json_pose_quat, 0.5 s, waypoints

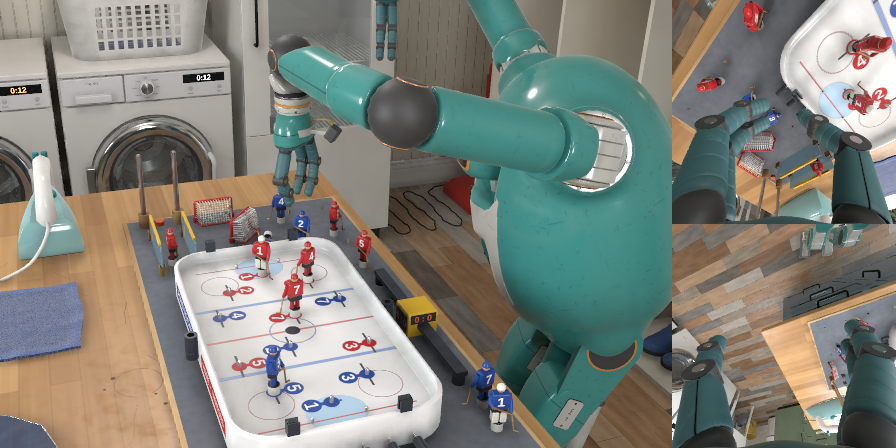R 310 -310 313, 1 0 -100, 0 100 0, 126, tips 0 -75 146, 12 74 147, -12 74 147. L 481 89 153, -2 -2 -100, 46 89 -3, 30, tips 0 24 146, 12 -23 146, -12 -23 147. Base. Camera 441 1407 718, -2 -90 -43, -100 2 1
{"right": {"position": [0.310, -0.310, 0.313], "rotation": [0.006, 0.000, 1.000, -0.001], "gripper": 0.126, "thumb": [0.000, -0.075, 0.146], "index": [0.012, 0.074, 0.147], "middle": [-0.012, 0.074, 0.147]}, "left": {"position": [0.481, 0.089, 0.153], "rotation": [0.008, -0.236, -0.972, 0.015], "gripper": 0.030, "thumb": [0.000, 0.024, 0.146], "index": [0.012, -0.023, 0.146], "middle": [-0.012, -0.023, 0.147]}, "base": [0.000, 0.000, 0.000]}

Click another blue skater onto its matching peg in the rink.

{"left": {"position": [0.476, 0.009, 0.120], "rotation": [0.007, -0.121, -0.992, 0.020], "middle": [-0.012, -0.024, 0.147]}}
